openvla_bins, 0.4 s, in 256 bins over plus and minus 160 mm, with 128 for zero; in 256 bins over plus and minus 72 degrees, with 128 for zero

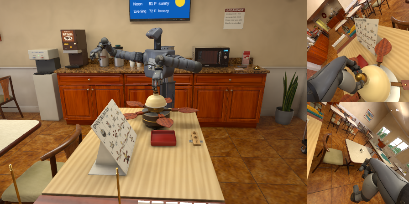R -543 -385 1992, -10 98 19, -63 8 -77, 29, tips 16 16 107, 16 77 108, 6 44 74, -10 40 66, -22 39 59. L 16 -94 1534, 2 95 33, 19 -32 93, 20, tips 16 -26 124, 24 -61 125, 6 -62 125, -10 -40 66, -21 -39 59. Base. Camera 1437, -1 -95 -32

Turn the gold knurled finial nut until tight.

128 128 128 128 128 128 79 128 128 128 128 128 128 128 128 128 128 128 128 128 128 128 128 128 128 129 201 153 9 129 118 124 127 134 126 128 134 125 129 128 125 129 127 125 128 128 128
